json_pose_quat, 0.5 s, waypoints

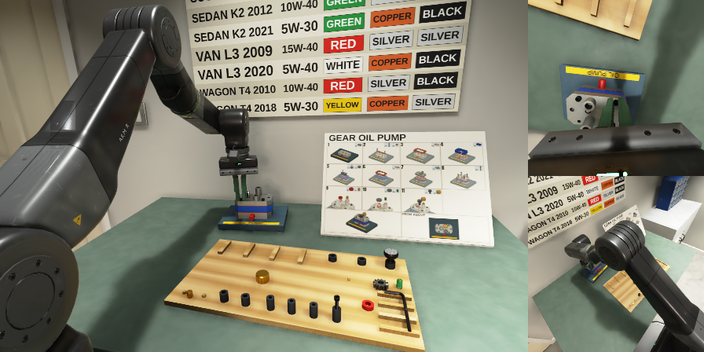R 733 -13 94, 0 1 -100, -29 96 1, 8. Base. Camera -94 -308 410, 93 25 -28, 24 -97 -5
{"arm": {"position": [0.733, -0.013, 0.094], "rotation": [0.001, 0.147, -0.989, -0.004], "gripper": 0.008}, "base": [0.000, 0.000, 0.000]}

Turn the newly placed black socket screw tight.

{"arm": {"rotation": [0.000, 0.148, -0.989, -0.001], "gripper": 0.023}, "base": [0.000, 0.000, -0.001]}
